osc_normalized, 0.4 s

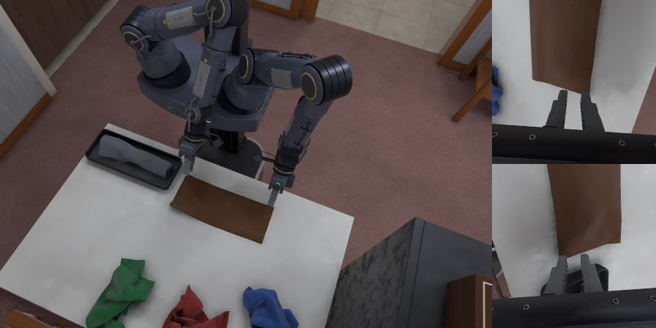R 336 62 851, 52 0 -86, 86 0 52, 18. L 335 371 852, 53 0 -85, -85 -1 -53, 18. Base. Camera 799 403 1940, -45 -13 -88, -36 93 5

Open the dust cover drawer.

[0.024, -0.117, 0.235, 0.007, 0.367, -0.005, 0.29, 0.039, 0.063, 0.185, -0.037, 0.292, 0.194, 0.33, 0.000, 0.000, 0.000]
